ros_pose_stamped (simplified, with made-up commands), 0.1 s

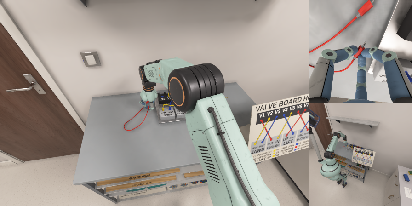R 586 179 909, 1 1 -100, -26 -96 -1, 6, tips 0 -15 146, 6 7 143, -6 7 143. Base. Camera 53 202 1523, 67 -7 -74, -10 -99 0
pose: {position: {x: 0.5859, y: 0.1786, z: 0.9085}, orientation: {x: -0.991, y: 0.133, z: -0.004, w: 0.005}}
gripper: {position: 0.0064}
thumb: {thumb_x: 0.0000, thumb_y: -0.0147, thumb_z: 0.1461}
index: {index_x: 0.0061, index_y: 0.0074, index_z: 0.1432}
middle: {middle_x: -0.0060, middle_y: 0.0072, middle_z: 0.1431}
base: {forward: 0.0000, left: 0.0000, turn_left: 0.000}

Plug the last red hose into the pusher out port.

pose: {position: {x: 0.5644, y: 0.1952, z: 0.9555}, orientation: {x: -0.999, y: 0.043, z: -0.004, w: 0.003}}
gripper: {position: 0.0004}
thumb: {thumb_x: 0.0000, thumb_y: 0.0009, thumb_z: 0.1374}
index: {index_x: -0.0051, index_y: -0.0034, index_z: 0.1345}
middle: {middle_x: 0.0054, middle_y: -0.0028, middle_z: 0.1349}
